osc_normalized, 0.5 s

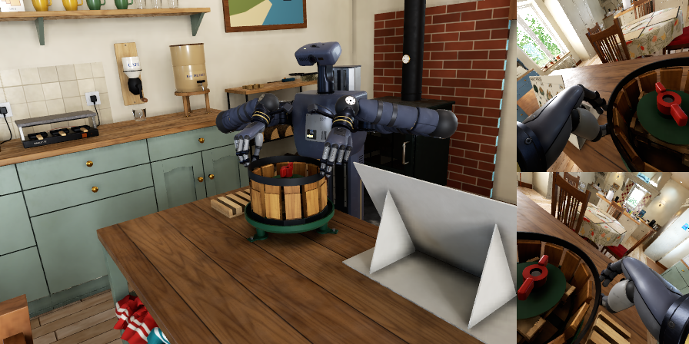R 629 71 201, 23 15 -96, 97 -7 23, 20, tips 8 33 123, 22 70 126, 6 65 126, -10 41 63, -21 40 57. L 579 311 192, 28 -11 -95, -87 -45 -20, 24, tips 13 -27 125, 23 -66 125, 7 -67 125, -10 -40 66, -22 -39 59. Base. Camera 1550 895 560, -72 -63 -30, -64 77 -7

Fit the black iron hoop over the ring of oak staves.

[0.039, 0.000, -0.042, 0.042, 0.008, -0.003, 0.56, 0.005, -0.007, -0.003, 0.000, 0.005, 0.006, 0.006, 0.004, -0.003, 0.000, 0.000, 0.000, 0.000, 0.000, 0.000, 0.039, 0.002, 0.005, 0.051, 0.005, -0.012, 0.53, 0.000, 0.000, 0.000, 0.000, 0.000, 0.000, 0.000, 0.000, 0.000, 0.000, 0.000, 0.000, 0.000, 0.000, 0.000, 0.000, 0.000, 0.000]
